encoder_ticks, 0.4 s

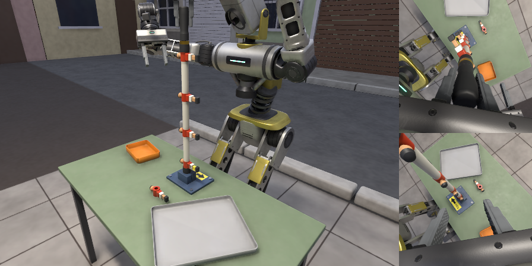R joints 103 67 -67 118 -62 84 -5, 373 -180 1091, 22 51 -83, 90 -43 -3, 60. L joints 155 -5 -121 59 -20 103 97, 358 -36 1225, 0 1 -100, 70 -71 -1, 31. Torso joints 336. Base. Camera 913 600 1224, -64 -65 -41, -71 70 1
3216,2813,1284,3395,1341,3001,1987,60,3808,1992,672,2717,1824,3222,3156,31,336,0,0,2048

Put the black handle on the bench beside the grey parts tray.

3202,2805,1339,3295,1479,3045,1772,60,3826,1986,636,2722,1858,3208,3717,20,336,0,0,2048
